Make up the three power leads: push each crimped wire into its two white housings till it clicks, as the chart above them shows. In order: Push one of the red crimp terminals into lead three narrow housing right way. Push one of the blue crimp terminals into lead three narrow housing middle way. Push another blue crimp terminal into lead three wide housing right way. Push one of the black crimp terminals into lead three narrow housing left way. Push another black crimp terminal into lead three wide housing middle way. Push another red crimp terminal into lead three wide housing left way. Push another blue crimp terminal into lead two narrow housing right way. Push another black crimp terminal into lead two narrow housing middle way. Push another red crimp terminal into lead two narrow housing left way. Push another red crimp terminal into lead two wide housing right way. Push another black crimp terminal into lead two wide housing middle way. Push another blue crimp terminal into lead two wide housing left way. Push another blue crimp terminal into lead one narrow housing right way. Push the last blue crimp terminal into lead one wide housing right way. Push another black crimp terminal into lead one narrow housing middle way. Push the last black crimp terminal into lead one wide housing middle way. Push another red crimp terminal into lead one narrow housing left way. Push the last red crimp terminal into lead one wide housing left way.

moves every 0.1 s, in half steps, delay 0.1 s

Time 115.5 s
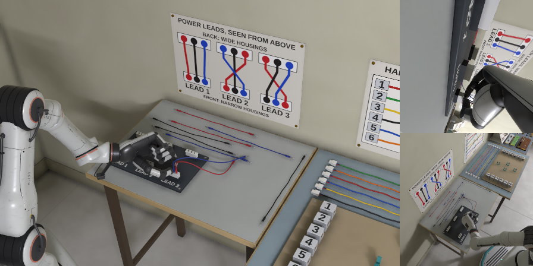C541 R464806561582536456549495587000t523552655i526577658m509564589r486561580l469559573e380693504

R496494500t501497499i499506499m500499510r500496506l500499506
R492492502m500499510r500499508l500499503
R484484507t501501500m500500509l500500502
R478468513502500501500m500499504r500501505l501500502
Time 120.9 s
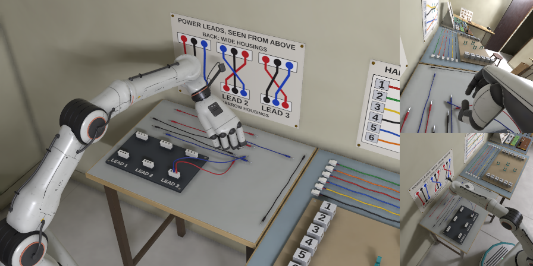C541 R512795578518598511553500415005t525547655i525586657m508561605r486557594l470555584e413716517

hold
R516528508498498503500i499500500
R532560517497496505500
R535578519497496505500
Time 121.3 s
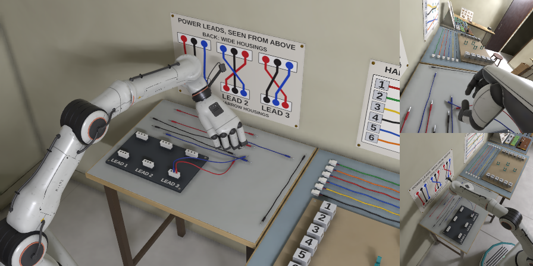C541 R513796578517598511554500416004t525547655i526586657m508561605r486557594l470555584e414719518

R528570515498496503500
R516556508
R508542502
R503522499
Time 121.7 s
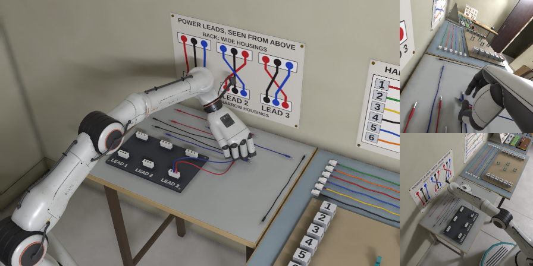C541 R519813582513599508556500417005t525547655i525586657m508561605r486557594l470555584e421733524

R499510497
R498502499
R498500499
hold
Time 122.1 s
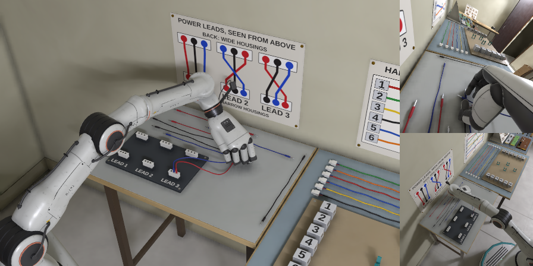C541 R519816582513599509556500417005t525547655i525586657m508561605r486557594l470555584e421734524

R499500497
hold
hold
hold
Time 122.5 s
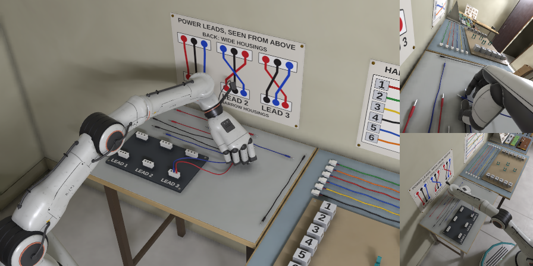C541 R519816582513599509556500417005t525547655i525586657m508561605r486557594l470555584e421733524

Rt500505500i501495500
hold
Ri500495500
Rt500503500i500495500
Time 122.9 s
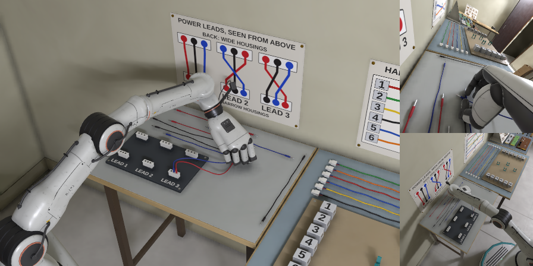C541 R519816582513599509556500417000t525551655i526582657m508561605r486557594l470555584e421733524

Rt500503500i500495500
Rt500503500i501495500
Rt500504500i501495500
Rt500504500
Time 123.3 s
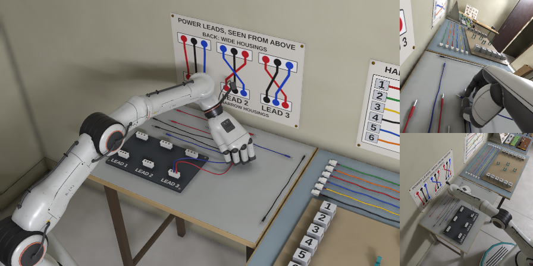C541 R519816582513599509556500417000t525555655i526577657m508561605r486557594l470555584e421733524

Rt500499500i500499500
Rt500502498i500497498m500501499r500500499l500500499
Rt501505497i501494496m500500496r500500496l500500497
Rt501508496i501492495m500500495l501501496
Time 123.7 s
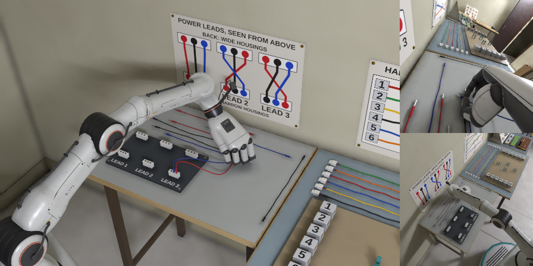C541 R519816582513599509556500417000t524555655i527575657m508561605r486557594l470555584e421733524

Rm500500495r500500496l501501496
Rt500502499i500499499m500500501r500501500l501500500
Rt500498501i500503501m500500503r500500503l500499503
Rt500493501i499509501r500500503
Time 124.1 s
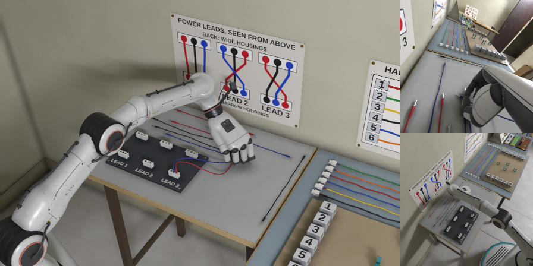C541 R519816582513599509556500417000t525557654i527574656m509562600r486557589l470556580e421734524

Rt500492501i499509501m500500503r500500503l500500503
hold
Rt500498500i499503500m500500502
Ri499502500
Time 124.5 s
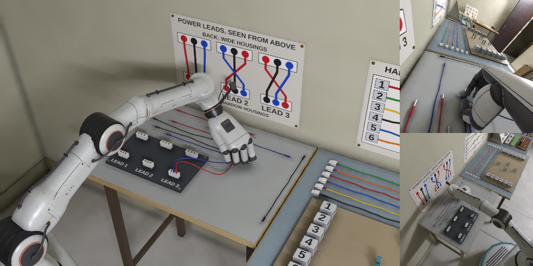C541 R519816582513599509556500417001t524550655i526583657m509561605r486557594l470556584e421734524

hold
R501498498502500497500
R503498499505500491500
R502498501507500488500
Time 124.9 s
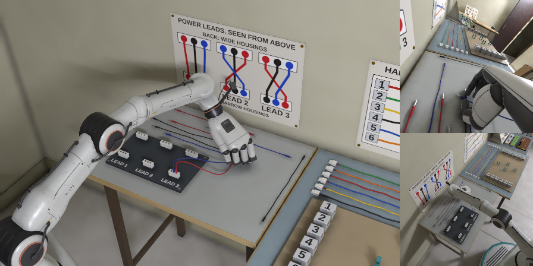C541 R520816582514598510556500417002t524549655i525584657m509562605r486557594l470556584e421733524

R502500501510500487500
R502500501508500491500
R501500498i500500501
R499500497501500498500
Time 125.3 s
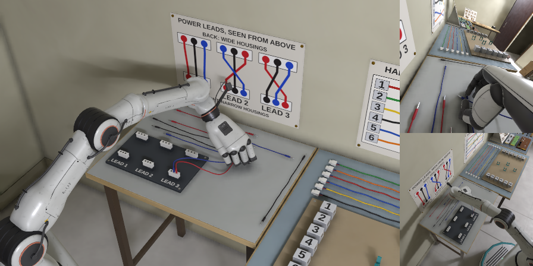C541 R521816583522596515556500417002t524549655i525584656m509562605r486557594l470556584e419727522

hold
hold
hold
hold
